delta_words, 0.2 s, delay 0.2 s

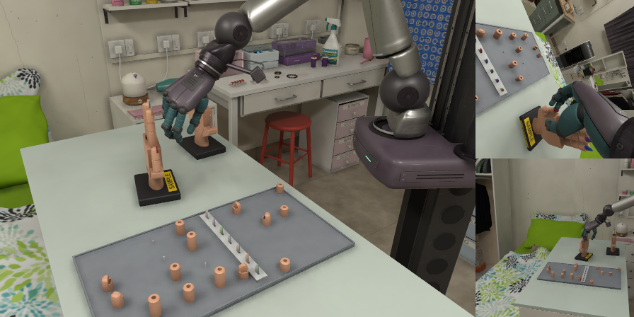R -120 340 775, -25 94 23, -61 3 -79, 27, tips 15 23 124, 23 66 125, 6 66 125, -10 40 66, -21 39 59. Base. Camera 528, 0 46 89, 100 0 0

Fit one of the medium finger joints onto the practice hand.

R right 1 down 63 near 89 tipaway 5 cw 2 tipleft 8 close 2t500503500i500501501m500501501r499500500l500500500
